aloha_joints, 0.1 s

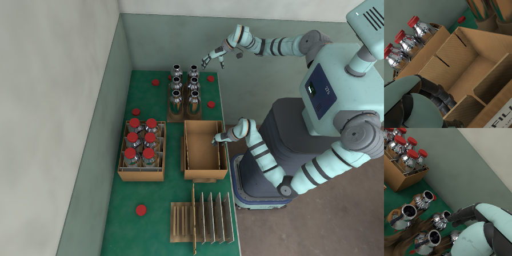R joints 29 46 -4 124 84 -124 77, 460 -287 324, 0 0 -100, 100 0 0, 81, tips 13 -10 103, 20 89 104, 5 90 105. L joints 32 21 -50 106 39 -103 92, 428 44 122, -5 -2 -100, -100 4 5, 14, tips 13 -26 104, 20 -52 105, 6 -52 106. Torso joints 305. Base. Camera 640 567 1086, -7 -54 -84, -100 3 6
[0.557, 0.371, -0.875, 1.842, 0.684, -1.805, 1.611, 0.17, 0.013, -0.026, 0.104, 0.020, -0.052, 0.105, 0.006, -0.052, 0.106, 0.501, 0.811, -0.078, 2.163, 1.465, -2.170, 1.352, 1.00, 0.013, -0.010, 0.103, 0.020, 0.089, 0.104, 0.005, 0.090, 0.105, 0.305, 0.000, 0.000, 0.000]

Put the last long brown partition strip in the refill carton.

[0.594, 0.327, -0.803, 1.777, 0.867, -1.925, 1.589, 0.17, 0.013, -0.025, 0.105, 0.020, -0.052, 0.105, 0.006, -0.053, 0.106, 0.501, 0.811, -0.078, 2.162, 1.464, -2.169, 1.350, 1.00, 0.013, -0.010, 0.103, 0.019, 0.089, 0.104, 0.005, 0.090, 0.105, 0.305, 0.000, 0.000, 0.000]
